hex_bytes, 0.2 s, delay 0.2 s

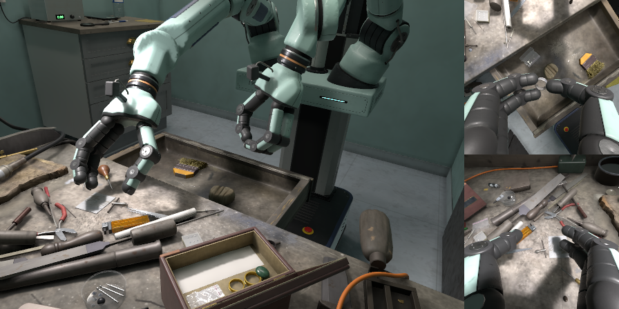R -202 316 506, -19 68 -71, -92 14 38, 73, tips 0 -48 177, 15 47 178, -15 47 178. L 53 294 633, -38 92 -10, -48 -10 87, 10, tips 0 19 158, 15 -15 160, -15 -12 160. Camera 453, 3 45 89, 100 -6 0

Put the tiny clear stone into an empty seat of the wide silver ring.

8017FB80C8008008008508008008008008008008008008007E079A75F70A923746FFF800800800800800800800800800
